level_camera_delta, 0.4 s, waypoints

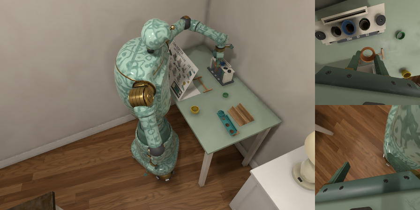R -187 1476 610, -41 91 3, 39 15 91, 110. L 375 1012 1227, 0 100 -1, -9 -1 -100, 41. Base. Camera 1956, -6 77 64, 100 8 0

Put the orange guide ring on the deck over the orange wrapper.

R500500500 L532511594501518499491 B500500500
